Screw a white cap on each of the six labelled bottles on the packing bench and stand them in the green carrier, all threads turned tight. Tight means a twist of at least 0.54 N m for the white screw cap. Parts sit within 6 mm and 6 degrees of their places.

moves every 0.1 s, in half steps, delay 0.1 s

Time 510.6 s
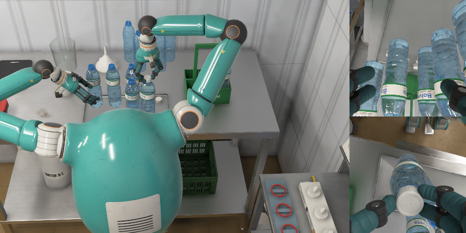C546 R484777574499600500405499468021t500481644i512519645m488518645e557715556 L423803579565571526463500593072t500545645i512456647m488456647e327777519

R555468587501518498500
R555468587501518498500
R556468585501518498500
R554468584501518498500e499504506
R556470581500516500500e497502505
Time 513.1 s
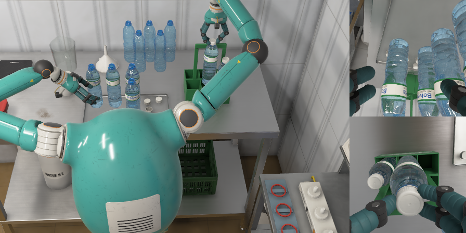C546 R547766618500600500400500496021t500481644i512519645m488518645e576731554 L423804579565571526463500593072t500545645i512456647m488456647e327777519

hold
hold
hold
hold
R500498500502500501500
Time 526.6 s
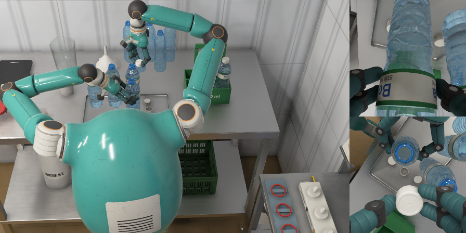C546 R471776592500600500424500565023t500480645i512519646m488520646e544736583 L463813587566570527462500592052t500535645i512465646m488466646e353787554

R466504466499430502500
R479502477500454500500
R489502487500478500500
hold
hold
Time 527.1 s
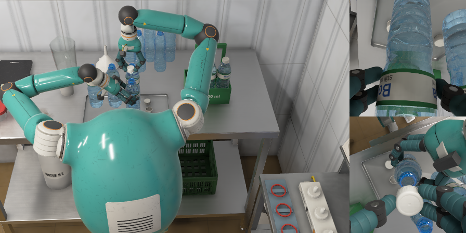C546 R464777585500600500403500524023t500480645i512519646m488520646e537738586 L463813587566570527462500592052t500535645i512465646m488466646e353787554

R502500501500500500500
hold
hold
R500510500
R500522500e506504501
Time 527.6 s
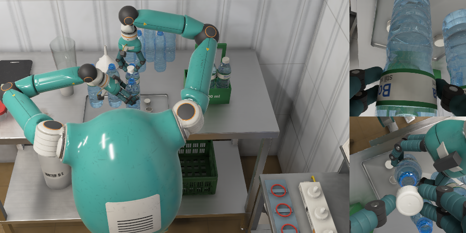C546 R465777585500600500403500523023t500480645i512519646m488520646e537739586 L463813587566570527462500592052t500535645i512465646m488466646e353787554

R500536500e510510503
R501542498502500501500e509516505
R501536498e509516505
R500526500e505510503
R500514500
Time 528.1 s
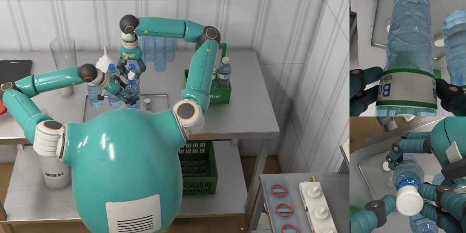C546 R465786585500600500403500523023t500480645i512519646m488520646e538742587 L463813587566570527462500592052t500535645i512465646m488466646e353786554

hold
hold
hold
R500502500
R500504500t500512496i500490497m500489496
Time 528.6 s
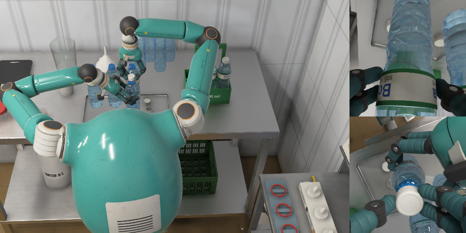C546 R465787585500600500403500523023t500480645i512519646m488520646e539742588 L463813587566570527462500592052t500535645i512465646m488466646e353787554

R500508500
R500510500
R500510500
R501510498
R501512498
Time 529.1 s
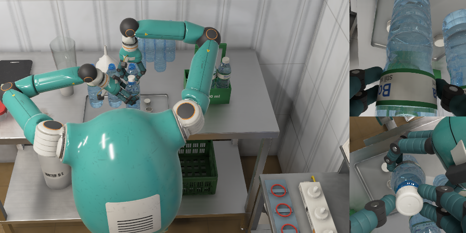C546 R465789585500600500403500523023t500479645i512519646m488519646e539743588 L463813587566570527462500592052t500535645i512465646m488466646e353786554

R500498500
hold
hold
hold
hold
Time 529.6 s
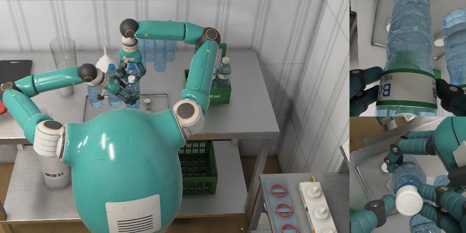C546 R465789585500600500403500523023t500479645i512519646m488519646e539743588 L463813587566570527462500592052t500535645i512465646m488466646e353786554

hold
R500502500500516500500
R500504500500552500500
R500506500500578500500
R500506500499586502500
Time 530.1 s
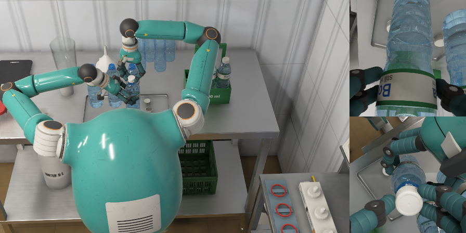C546 R465790585500600501412500547023t500479645i512519646m488519646e539742588 L463813587566570527462500592052t500535645i512465646m488466646e353787554

R500506500497588501500
R500504500498588499500
R500504500500588500500
R500506500500588500500
R502504501499588502500
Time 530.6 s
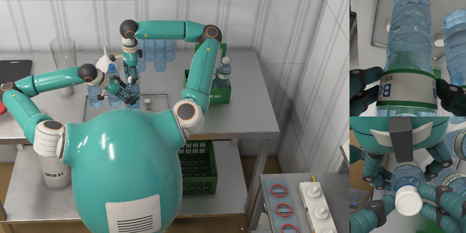C546 R465791585500600500475500597023t500479645i512518646m488519645e539739586 L463813587566570527462500592052t500535645i512465646m488467646e353786554

R502504501499588502500
R502504501500588500500
R502504501498588499500
R500504500498588499500t500514495m500491497
R502504501498588499500
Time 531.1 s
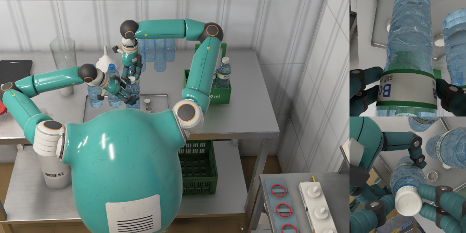C546 R465791585499600500555500584023t500479645i512518646m488519645e540735584 L463813587566570527462500592052t500535645i512465646m488467646e353787554

R502504501500588500500
R503504499500588500500
R503504499500588500500
R502504501498588499500
R500504500497588501500
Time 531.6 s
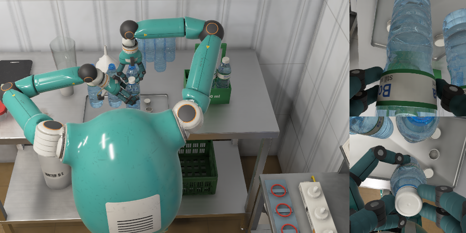C546 R465791585499600501599500516023t500479645i512518646m488519645e540731581 L463813587566570527462500592052t500535645i512465646m488466646e353787554

R501504498499588502500
R503504499500588500500
R501504498498586499500
R501504498498586499500
R500504500498588499500
